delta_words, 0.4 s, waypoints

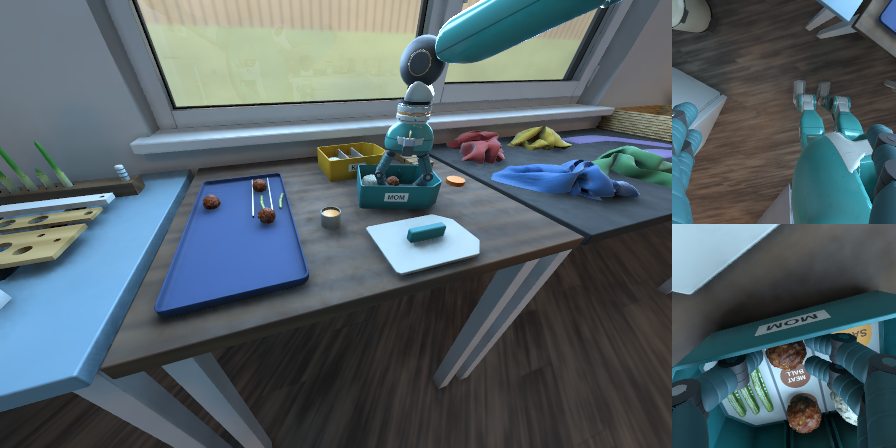R 144 234 454, 0 100 0, -97 1 23, 32, tips 0 -25 146, 12 24 146, -12 24 147. L -303 -158 -126, 0 100 0, 70 0 72, 126, tips 0 75 145, 12 -74 147, -12 -74 147. Base. Head -46 36. Camera 266, 0 58 81, 100 0 0

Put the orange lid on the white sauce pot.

R up 41 tipaway 0 open 1t500498500i500502500m500502500 L right 0
